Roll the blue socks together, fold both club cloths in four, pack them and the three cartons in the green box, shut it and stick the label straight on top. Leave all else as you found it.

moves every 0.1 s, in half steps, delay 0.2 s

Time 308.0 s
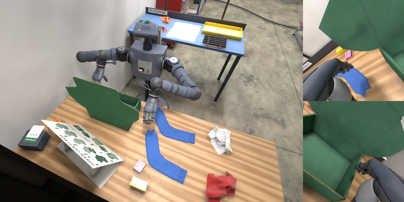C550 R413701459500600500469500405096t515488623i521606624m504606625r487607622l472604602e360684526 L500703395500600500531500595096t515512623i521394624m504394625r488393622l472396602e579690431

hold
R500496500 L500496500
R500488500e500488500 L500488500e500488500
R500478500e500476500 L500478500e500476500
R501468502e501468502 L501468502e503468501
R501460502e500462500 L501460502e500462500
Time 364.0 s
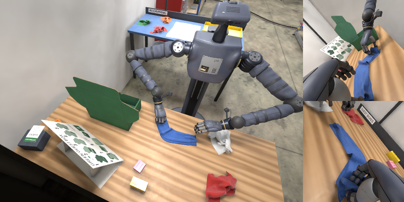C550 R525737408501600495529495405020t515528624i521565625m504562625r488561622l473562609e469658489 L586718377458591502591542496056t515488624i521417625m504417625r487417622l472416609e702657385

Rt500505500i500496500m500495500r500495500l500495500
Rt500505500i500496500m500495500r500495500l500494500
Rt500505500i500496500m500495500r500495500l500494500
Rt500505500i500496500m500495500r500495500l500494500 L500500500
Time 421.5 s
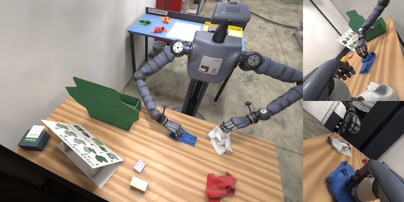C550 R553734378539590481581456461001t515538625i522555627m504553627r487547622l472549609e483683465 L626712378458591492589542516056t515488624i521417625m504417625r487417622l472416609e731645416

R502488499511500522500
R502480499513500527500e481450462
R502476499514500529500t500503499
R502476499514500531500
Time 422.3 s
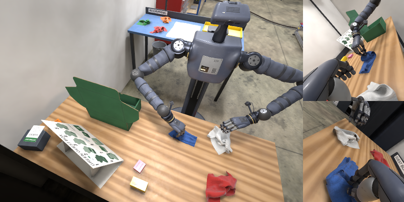C550 R553728379508600496590491456001t515535625i521552626m504551626r488547622l472549609e480669452 L626712378458591492589542516056t515488624i521417625m504417625r487417622l472416609e731645416

R504490499514500529500
R503490497514500529500
R503490497516500531500
R502492499516500531500i499497499
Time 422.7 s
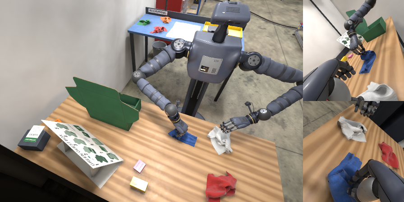C550 R552726379483598508588519457001t515535625i522551626m504551626r488547622l472549609e485664439 L626712378458591492589542516056t515488624i521417625m504417625r487417622l472416609e731645416

R502492499514500529500
R502492499514500529500e535476451
R504496499514500529500
R506500498514500529500
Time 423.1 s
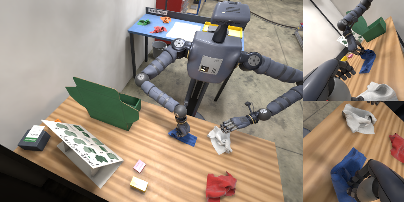C550 R552724379464592518582540460001t515535625i521551626m504551626r488547622l472549609e490661431 L626712378458591492589542516056t515488624i521417625m504417625r487417622l472416609e731645416

R506502498516498531500
R504504499516498531500
R504504499514500529500
R504506499514500529500
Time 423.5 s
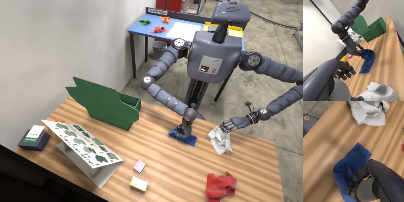C550 R552723379442576529569565467001t515535625i521551626m504551626r488547622l472549609e503657418 L626712378458591492589542516056t515488624i521417625m504417625r487417622l472416609e731645416

R504506499514500529500
R504504499514500529500
R504504499514500529500
R504506499514500529500
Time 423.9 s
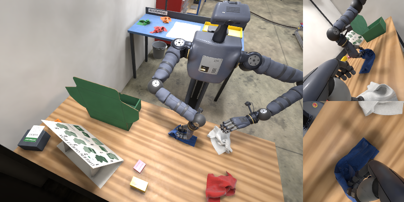C550 R552724379427558536552582475001t515535625i521551626m504551626r488547622l472549609e515657411 L626712378458591492589542516056t515488624i521417625m504417625r487417622l472416609e731645416

R504508499514498529500
R506510498513498527500
R511516494508500518500
R513520494505500509500
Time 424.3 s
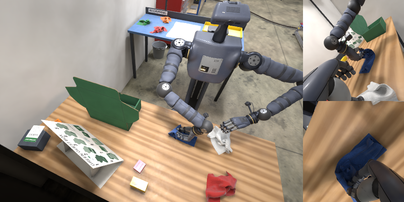C550 R552725379416536541532593484001t515535625i521551626m504551626r488547622l472549609e528659407 L626712378458591492589542516056t515488624i521417625m504417625r487417622l472416609e731645416

R511516494502500506500
R508512498e518520503
hold
R500502500500498500500
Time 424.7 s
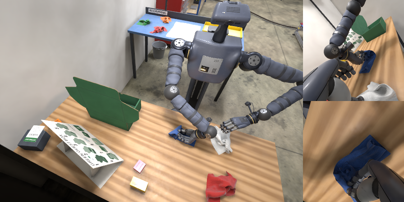C550 R555727378414528542525596488001t515535625i521551626m504551626r488547622l472549609e535662406 L626712378458591492589542516056t515488624i521417625m504417625r487417622l472416609e731645416

hold
R500500500500500500500
R502500499
R504500499499500496500
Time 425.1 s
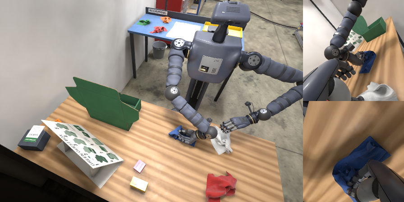C550 R555728378413527542525596488001t515535625i521551626m504551626r488547622l472549609e535663407 L626712378458591492589542516056t515488624i521417625m504417625r487417622l472416609e731645416

R508500498498498494500e495508504
R511498496495498491500
R517498494494498489500
R519498494494498487500
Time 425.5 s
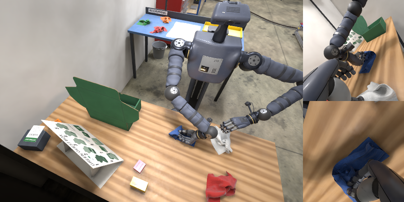C550 R556729377414531541528595487001t515535625i521551626m504551626r488547622l472549609e535664407 L626712378458591492589542516056t515488624i521417625m504417625r487417622l472416609e731645416

R517498494493498485500
R515500495493498485500
R515502495493498483500
R515504495492498482500
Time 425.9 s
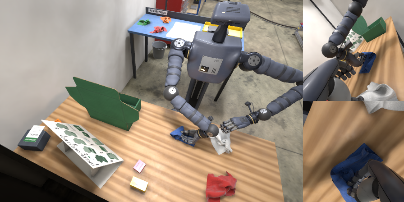C550 R560728375417541538538591483001t515535625i521551626m504551626r488547622l472549609e532664408 L626712378458591492589542516056t515488624i521417625m504417625r487417622l472416609e731645416

R513504496491500480500
R511504496491500478500
R510504497491500478500
R510504497491500480500
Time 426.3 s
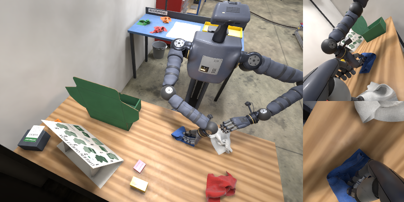C550 R564730374424555534550583477000t515535625i521551626m504551626r488547622l472549609e527665409 L626712378458591492589542516056t515488624i521417625m504417625r487417622l472416609e731645416

R511506496491500480500
R510506497493500483500
R506502498494500487500
hold
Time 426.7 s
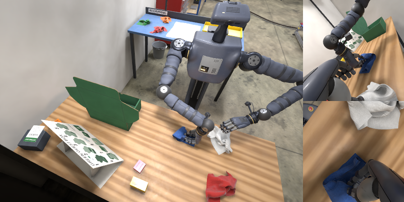C550 R567732373433569529563573472000t515535625i521551626m504551626r488547622l472549609e522667412 L626712378458591492589542516056t515488624i521417625m504417625r487417622l472416609e731645416

hold
hold
R500500500498500494500
R500498500497500490500t500497500i500506501m499508501r499509501l498508502
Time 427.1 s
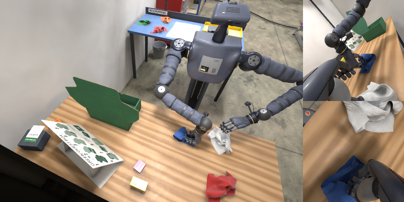C550 R567732373436572528566570471000t515535625i521551626m504551626r488547622l472549609e520667412 L626712378458591492589542516056t515488624i521417625m504417625r487417622l472416609e731645416

R500496500494500489500t500484500i500519502m499522501r499523502l497524502
R500496500494500489500t501475500i500532500m500526501r499531501l500532500
R501496502496500489500t501478499m500525499r500529499
R501496502496500489500i500518498m501515499r501517498l502514498
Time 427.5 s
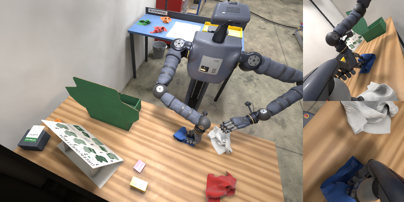C550 R568731373441577525570564469019t514527625i521558628m503564627r486561624l469564612e516667414 L626712378458591492589542516056t515488624i521417625m504417625r487417622l472416609e731645416

R500496500494500489500t500495499i500508498r501508498l502508498
R500496500494500489500m500503499r501503499l501505499
R500496500496500489500
R500496500496502489500
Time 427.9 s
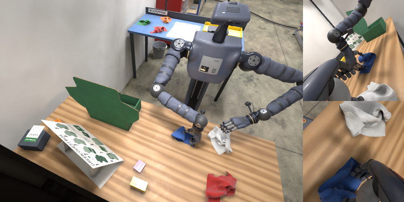C550 R568731373448582523575557467058t515510624i521583626m504583626r487584622l472585609e512668417 L626712378458591492589542516056t515488624i521417625m504417625r487417622l472416609e731645416

R500496500494502489500e480498511
R500496500494500489500
R501496502494500489500
R499496503496500489500
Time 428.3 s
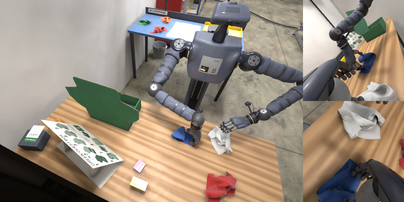C550 R568730373455587520580549464060t515509624i521584626m504584625r488585621l472587609e508669419 L626712378458591492589542516056t515488624i521417625m504417625r487417622l472416609e731645416

R500496500496500489500
R500498500494500489500
R500498500494500489500
R500496500497500490500
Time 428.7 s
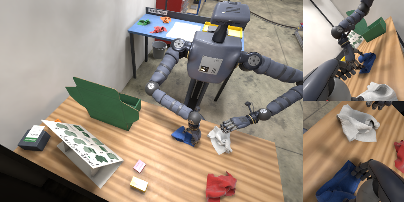C550 R569729373463591517584540463060t515509624i521584626m504584625r488585621l472587609e505670422 L626712378458591492589542516056t515488624i521417625m504417625r487417622l472416609e731645416

R500496500498500494500
hold
hold
R494498500499502496500t500496500i500504500m500504500r500504500l500503500
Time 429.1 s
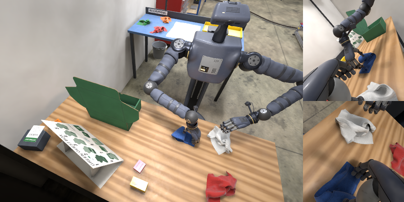C550 R569729373468594514586535462060t515509624i521584626m504584625r488585621l472587609e503670424 L626712378458591492589542516056t515488624i521417625m504417625r487417622l472416609e731645416

R487492500496502493500t500488500i500512500m500512500r500512500l500509497
R479488500494504487500l500509497
R475484500493506485500
R472482498493508483500
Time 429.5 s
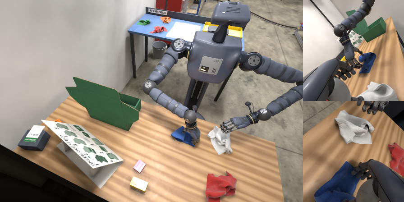C550 R568728372472595512587530460074t515502624i521592626m504591625r488592622l472593608e499671427 L626712378458591492589542516056t515488624i521417625m504417625r487417622l472416609e731645416

R473484500492508482500
R473490507489508480500l500502499
R471494514486510477500
R470498518485510473500
